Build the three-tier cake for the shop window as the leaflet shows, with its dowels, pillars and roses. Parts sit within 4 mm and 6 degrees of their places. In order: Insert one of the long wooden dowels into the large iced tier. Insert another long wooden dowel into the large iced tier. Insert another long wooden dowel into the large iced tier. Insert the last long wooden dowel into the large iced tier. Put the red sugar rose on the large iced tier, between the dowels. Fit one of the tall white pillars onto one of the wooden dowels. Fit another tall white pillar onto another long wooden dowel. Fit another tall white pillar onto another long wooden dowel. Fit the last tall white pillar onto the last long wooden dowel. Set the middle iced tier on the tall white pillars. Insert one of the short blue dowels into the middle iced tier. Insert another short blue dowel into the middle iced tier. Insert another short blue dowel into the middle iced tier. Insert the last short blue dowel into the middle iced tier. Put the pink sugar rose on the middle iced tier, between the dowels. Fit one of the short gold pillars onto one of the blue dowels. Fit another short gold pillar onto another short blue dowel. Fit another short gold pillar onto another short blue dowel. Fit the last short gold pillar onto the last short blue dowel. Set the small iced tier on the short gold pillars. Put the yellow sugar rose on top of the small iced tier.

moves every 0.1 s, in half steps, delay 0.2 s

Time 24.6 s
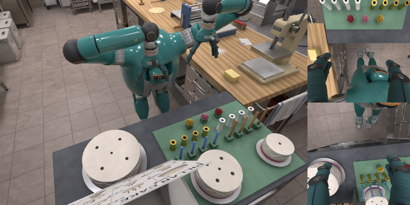C545 R494636418499600500593501536126t500425646i512574647m488574647e421591410 L554619444499600500407499464126t500575645i512426647m488426647e607580494

hold
R500490502e504508491 L498490502498500500500e506508489
R499470506498500500500e511516484 L497470506e511514474
R497454506496500499500e515510487 L497454507496500499500e508510469
R497448504496500499500e516504493 L497448506e502504470
R500452502e516498503 L500452502e492498476
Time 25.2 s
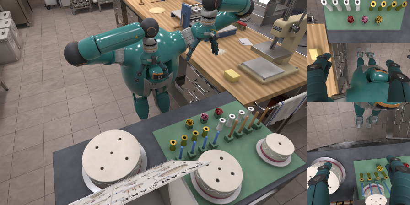C545 R494631419500600499593501536126t500425646i512574647m488574647e422592408 L554614445500600499407499464126t500575645i512426647m488426647e608581491

R501470496502500500500e513502509 L501470496e489502484
R504494491506500503500e513516507 L504494491504500501500e489514484
R504510491e515526497 L505510487506500501500e495520483
R503512494502500500500e507520493
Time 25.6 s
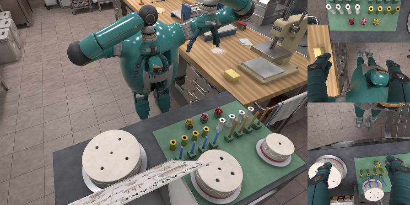C545 R493621419500600499593501536126t500425646i512574647m488574647e426593409 L554605445500600498407499464126t500575645i512426647m488426647e607582486

hold
hold
hold
B500499499
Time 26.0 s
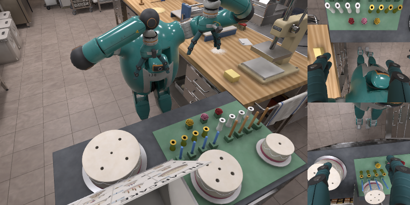C545 R494623418499600500593501536126t500425646i512574647m488574647e427596408 L554607444499600500407499464126t500575645i512426647m488426647e606584484

R500498498 B503496497
B506491494
B509486491
B512482488
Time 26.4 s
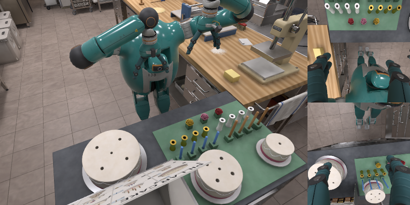C545 R492623417499600500594501535126t500425646i512574647m488574647e425596407 L553607442499600500406499465126t500575645i512426647m488426647e605584482

B515478485
B518474482
B520470480
B521468479
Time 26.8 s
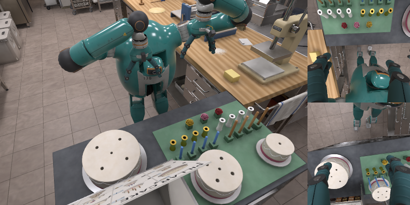C545 R483623409499600500595501531126t500425646i512574647m488574647e417596403 L544607432499600500405499469126t500575645i512426647m488426647e599584472

B522466477
B523464476
B524463475
B524463475
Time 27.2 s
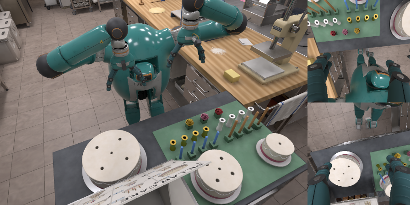C545 R465623396499600500597501525126t500425646i512574647m488574647e400596394 L528607414499600500403499475126t500575645i512426647m488426647e587584451

B524463475
B523465476
B522466478
B520469479
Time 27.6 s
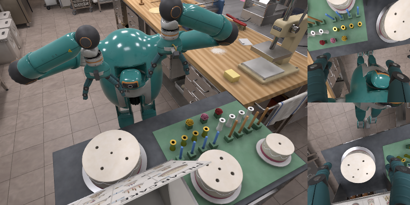C545 R445623382499600500598501517126t500425646i512574647m488574647e380596386 L509607396499600500402500483126t500575645i512426647m488426647e570584429

B518472481
B516475483
B514479486
B511484489
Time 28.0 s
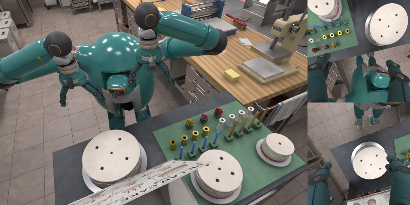C545 R425623371499600500599500511126t500425646i512574647m488574647e358596379 L490607381500600500401500489126t500575645i512426647m488426647e551584407

R502500502 B508488492
B505493495
hold
hold
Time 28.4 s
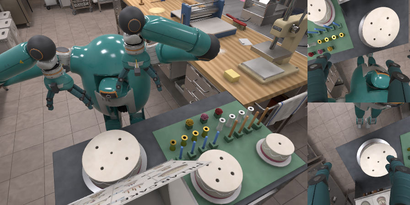C545 R418623368500600500600500508126t500425646i512574647m488574647e352596377 L483607376500600500400500492126t500575645i512426647m488426647e545584400

hold
E510494
E535478
E566459
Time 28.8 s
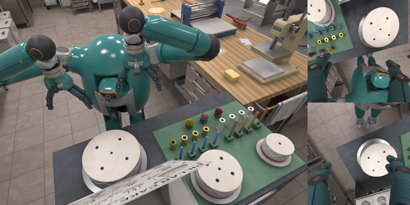C545 R418623368499600500600501508126t500425646i512574647m488574647e351596377 L484607376499600500400499492126t500575645i512426647m488426647e545584400

E588445
E592444
E572456
hold
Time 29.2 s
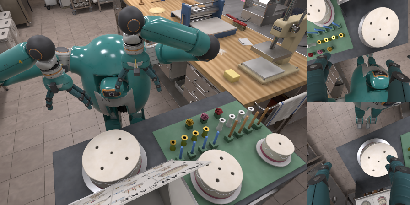C545 R418623368499600500600501508126t500425646i512574647m488574647e351596377 L483607376499600500400499492126t500575645i512426647m488426647e545584400

hold
hold
hold
hold
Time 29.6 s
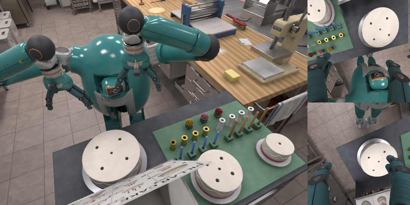C545 R418623368499600500600501508126t500425646i512574647m488574647e351596377 L483607376499600500400499492126t500575645i512426647m488426647e545584400

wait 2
R486492507e484486513 L511488500t500492500i500508500m500508500e504490510
R468486515e465472529 L527480498t500488500i500512500m500512500e514482525
R447486526e442466548 L550488498500502500500t500489500i500511500m500511500e531488536
R433492534e428468562 L572506496501506498500t500491500i500511500m500511500e548502543
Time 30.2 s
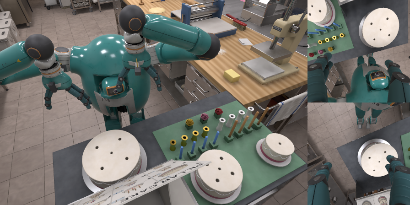C545 R416622369499600500600501508126t500425646i512574647m488574647e350595378 L485605375499600500400499492122t500570646i512431647m488431647e545583400

R425496537e422468577 L591522493501508498500t500493500i500511500m500511500e560506556
R423500536e423478579 L601530495501510498500t500494500i500511500m500511500e561502574
R421500537 L605532496499512497500t500494500i500511500m500511500e556502576
R422504538 L600532497498514499500t500494500i500511500m500511500e550516565
